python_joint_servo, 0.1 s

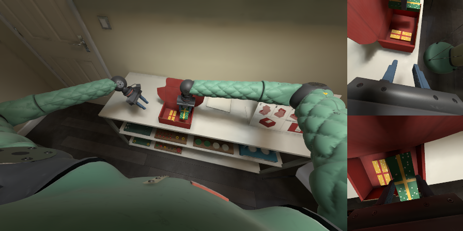R joints 75 25 -99 109 72 -80 84, 637 50 118, 0 0 -100, 3 -100 0, 55. L joints 30 72 -49 119 95 -58 -61, 598 321 154, 5 -58 -81, -100 4 -9, 40. Torso joints 771. Base. Head 12 54. Camera 134 21 760, 56 12 -82, 21 -98 0
right.servo_j([1.318, 0.440, -1.728, 1.895, 1.254, -1.396, 1.474])
right.gripper.move(0.055)
left.servo_j([0.531, 1.249, -0.857, 2.080, 1.651, -1.019, -1.058])
left.gripper.move(0.040)
torso.move(0.771)
base.move(0.000, 0.000, 0.000)
head.move(0.216, 0.946)

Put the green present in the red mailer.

right.servo_j([1.271, 0.405, -1.743, 1.843, 1.204, -1.371, 1.525])
right.gripper.move(0.051)
left.servo_j([0.532, 1.248, -0.858, 2.082, 1.649, -1.020, -1.055])
head.move(0.217, 0.944)
